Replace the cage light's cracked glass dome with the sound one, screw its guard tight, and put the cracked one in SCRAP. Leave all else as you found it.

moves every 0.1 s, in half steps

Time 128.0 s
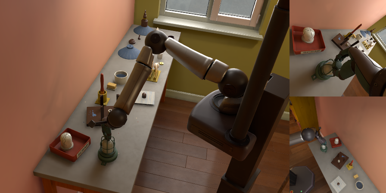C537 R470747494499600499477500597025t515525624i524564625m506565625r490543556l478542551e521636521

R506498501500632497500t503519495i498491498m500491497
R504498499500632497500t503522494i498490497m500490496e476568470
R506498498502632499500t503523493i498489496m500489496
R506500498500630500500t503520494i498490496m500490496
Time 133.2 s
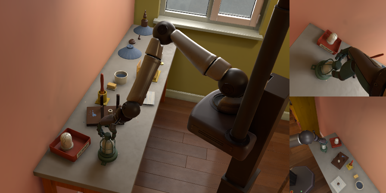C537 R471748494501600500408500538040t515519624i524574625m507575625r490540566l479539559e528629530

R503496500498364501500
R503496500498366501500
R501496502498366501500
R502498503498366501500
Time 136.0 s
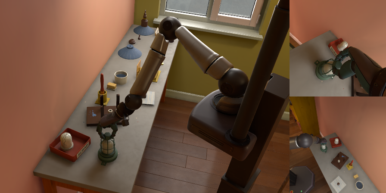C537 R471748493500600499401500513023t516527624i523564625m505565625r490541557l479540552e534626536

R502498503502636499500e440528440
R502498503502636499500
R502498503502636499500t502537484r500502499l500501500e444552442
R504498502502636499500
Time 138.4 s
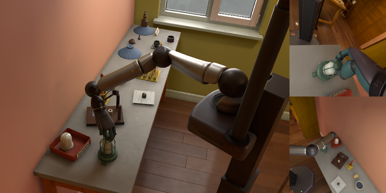C537 R472749495502600500549499413020t502528622i524560624m507568625r490543556l478542551e531662538

R493498493498570504500t519536484i498488495m498478490
R491496494499552506500t522537484i497490496m498477490
R500498500500484500500
R500498500t526537484
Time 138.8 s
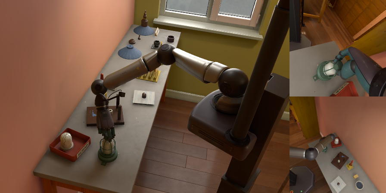C537 R473749494502600499531499405019t500529622i525558624m510567625r490543556l478542551e536662543

hold
Rt526538482i497489495
hold
R502500499501508502500t526538482i496488495m496476489
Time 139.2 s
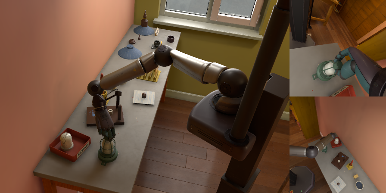C537 R472749494503600500542499409020t504528623i525560624m509567625r490543556l478542551e533662541

R502500499501522502500
R502500499500540503500
R502500499500554503500
R500500500500554503500
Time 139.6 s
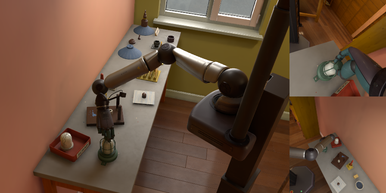C537 R473749494503600499522499402019t501529622i524559624m508568625r490543556l478542551e537661545

R499498498500538503500
R502498499500490500500
R500498500t529538483m496474488
hold
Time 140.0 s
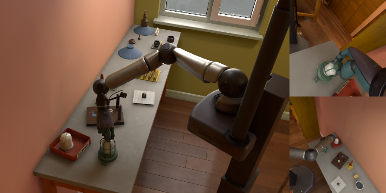C537 R473749494504600499524498403020t501528622i523558624m504568625r490543556l478542551e538662545

Rm498476488
Rm502480491
R498498501501510502500
R500498500501524502500m502478490
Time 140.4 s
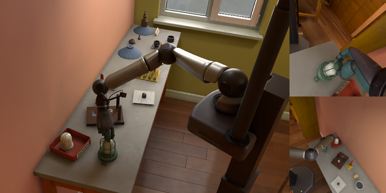C537 R473749494504600499524499403020t501528622i523558624m505568625r490543556l478542551e537661545

R500498500500540503500i498489495m500476489
R500498500500554503500
R498498501498558501500
R498498501498542501500
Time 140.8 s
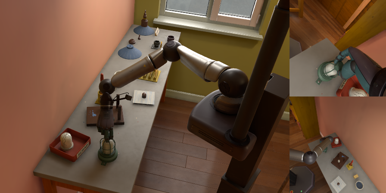C537 R474749494503600498498498400018t496529621i523556623m506568625r490543556l478542551e543660549

Rm499477489
R495498504501514502500
Ri498493497m498476489
Rm497473487
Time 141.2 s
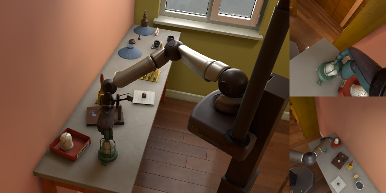C537 R474749494503600497493498400017t496530621i523555623m507568625r490543556l478542551e545660551

hold
R495498504502504503500t520526493i499495498m498483493
R491498501504496505500t506506500i499499500m497495499
R487498499504488505500t500498500i499501500m498502500
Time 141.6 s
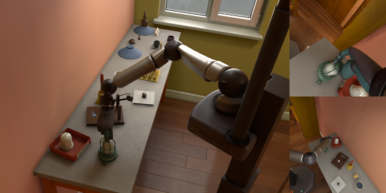C537 R474749494503600498495498400018t495529621i524556623m509569625r490543556l478542551e544660551

R482498498505482506500t500496500i500503500m499503500
R479498498505476506500t503491500i500507500m499506500r500499501l500500501
R480498497503468508500t511486502i500517501m498512500r500498504l501498503
R483498497502456506500t514490503i499521502m497512500r500499503l501497504
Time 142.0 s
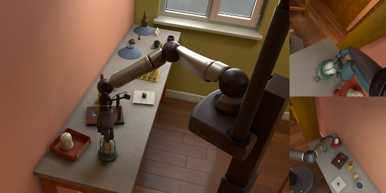C537 R473749495500600500512500401037t502519622i525563623m508578625r490542558l478540553e541660548

R485498493501432504500t514496503i498522502m498504500r500498506l501497504
R487498489501416502500t509501502i497521502m499496500r500499504l500499505
R497500492502416499500t505502501i498507501m500493500
R503498498502432499500t503502500i500495500r500500502
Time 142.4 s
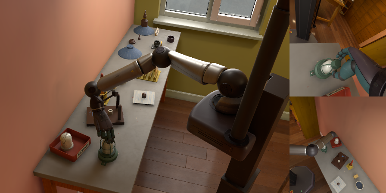C537 R470749493499600500556501417047t513518624i523584625m506576625r490540563l478539558e531662538

R506496501500454500500t502501500i501491500r500500502
R504498502500472500500r500500502l501500501
R504498502500486500500r500500502
R503498500
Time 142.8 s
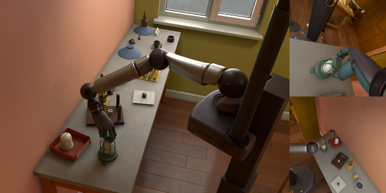C537 R470749494499600500570501428042t515518624i524576625m506575625r490540565l479539559e527663533

Rr500500501
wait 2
R506498501t500505500i500495500m500495500
R507498500
Rt500505500i500495500m500495500
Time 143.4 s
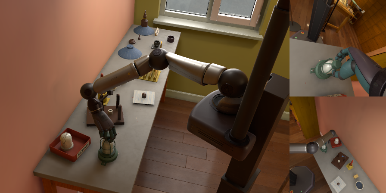C537 R471748494499600500570501428035t515521625i524572625m506572625r490540566l479539559e527663533

Rt500505500i500495500m500495500
Ri500495500m500495500
R503498500500502500500t500499500i500495500m500495500
R503498500500516500500t500499500i500501500m500497500
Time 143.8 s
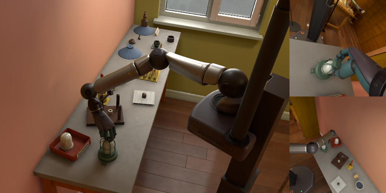C537 R471748494499600500569501428029t515523625i524568626m506567626r490540566l479539559e527662534

R503498500500532500500t501516496i499494498m500493497r500500499l500501499
R503498500500546500500t503531490i498486496m499487494r500500497l500500498
R503498500500556500500t503527492i498487497m499488495l500500497
R502498499500560500500m499486494r500500497l501500497
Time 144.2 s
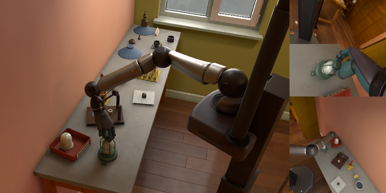C537 R471748494500600501554500416025t513526624i524566625m506567625r490540564l479539558e532662539

R502498499498562501500t505527491i498488496m499486494r500500497
R502498499498562501500t507528491i498487496m499485494r500500497l501501498
R500498500500564503500t509529490m499484494l500501498
R499496498501564502500t511530489i497487496m499484493r500501498
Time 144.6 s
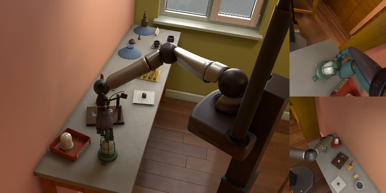C537 R472749494500600500515500401024t509526624i525565625m506567625r490540560l479540555e539661547

R497496500501562502500
R497496500498544501500t514532488i497487495m499482492r500501498l500501498
Rt515533487i497486495
Rt517534487m499481492r499501498
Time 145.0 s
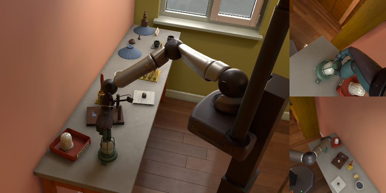C537 R472749493501600500489500401024t507527624i525564625m507567625r490541558l479541553e545658551

Rt518535485m499480491
R497496502501504502500t518536485i496485495l500501499
Rt519537483i496484494m498479490r500501499
hold
R498496501501506502500t520538483i497482493m497478490r500501499
R498496501501518502500
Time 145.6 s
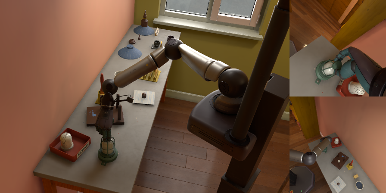C537 R472749493501600500487500401024t508527623i524565625m508567625r490543557l478542551e545658551

R498496501501534502500
R498496501501550502500t521539482
R498496501500556503500
R498496504500544503500t524539482i496485494m496477489
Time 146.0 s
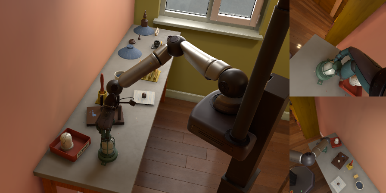C537 R472749493500600500465500406022t504528623i525562624m510568625r490543556l478542551e548654553

hold
hold
Ri496483494
hold
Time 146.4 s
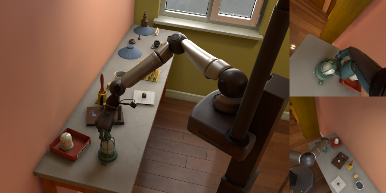C537 R471749494500600500456500410021t506529623i526563624m508566625r490543556l478542551e549652554

Rt516529490i497487496m497483493
R503496500502494499500t507510498i498496499m499494498
R503496500502486499500t500499500i499501500m501501500
R503496500501480502500t500496500i499503500m501504500
R503496500501478502500t500495500i500505500m501505500
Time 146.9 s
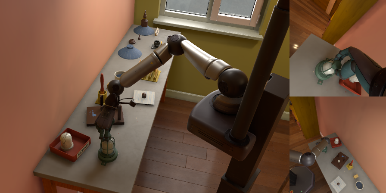C537 R471748494500600500463500407025t505527623i526566625m508568625r490543556l478542551e548654553

R504490499500484500500t505482500i499517500m500517499r500499502l500498503
R503482500499492496500t507480501i499525500m499524499r500498506l500499503
R502466499498498494500t507485501i498516500m498517500r500499505l500499504
R502448499496500491500t505494501i499506500m498505500r500499503
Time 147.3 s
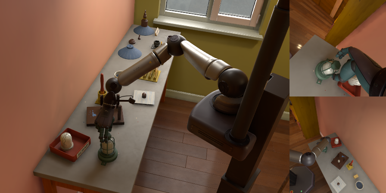C537 R471746494502600500469500405065t512508624i524588625m507590625r490541561l478541554e547654553

R512432499496500484500m499497500r500500502l501498504
R519422499492500476500t502500500m500496500r500500502
R528422497491500470500r500500502l501499503
R532430497488500467500r500500502
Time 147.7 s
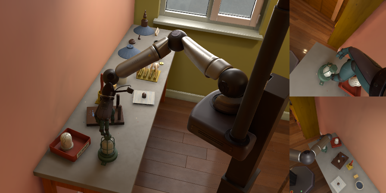C537 R473735493512599497469500405064t514507624i524587625m506587625r490541563l479539558e547647552

R533440498489500468500r500500502l500500501e499492498
R530448498492500471500l500500501e501508502
R526458499492500476500r500499501e501510502
R522466499493500480500r500499501
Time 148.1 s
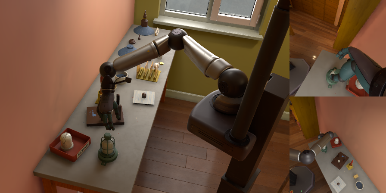C537 R480723493531594490470500405064t515507624i524587625m506586625r490541565l479539560e547646552

R517474500495500486500
R513480498497500490500e500504500
Re501510502
hold
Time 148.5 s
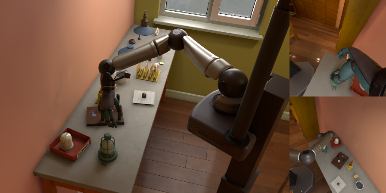C537 R482720492538592488469501405064t515507624i524587625m506586625r490540566l479539560e547647552

hold
hold
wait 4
R503498498
hold
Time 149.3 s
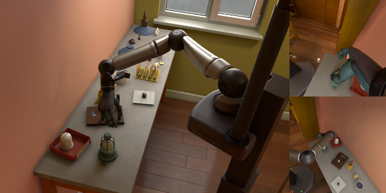C537 R482720492539592488469501405064t515507624i524587625m506586625r490540566l479539560e547647553

hold
hold
hold
hold
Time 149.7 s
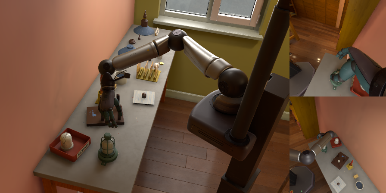C537 R482720492539592488470501405064t515507624i524587625m506586625r490540566l479539560e547647552

hold
hold
hold
hold
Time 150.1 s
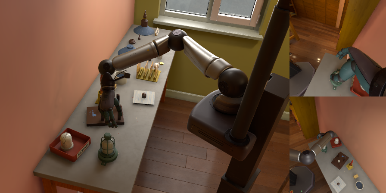C537 R482720492539592488470501405064t515507624i524587625m506586625r490540566l479539560e547647552

done
